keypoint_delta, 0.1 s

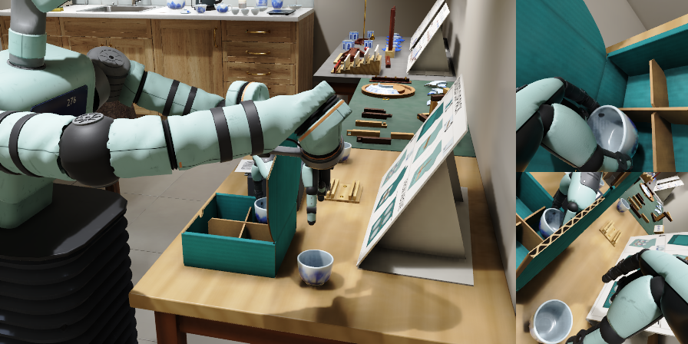R 88 381 807, 0 100 0, 27 0 96, 49, tips 13 -3 105, 13 82 105, 5 37 62. L 14 447 946, 0 100 0, -50 0 87, 35, tips 12 -7 105, 13 -71 105, 5 -38 53. Base. Camera 521, 0 37 93, 100 1 0

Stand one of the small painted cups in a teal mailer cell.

R500500500501500504499500496m500500500 L500526501508499486493499512t501483499i501516498m500500500 B500500500
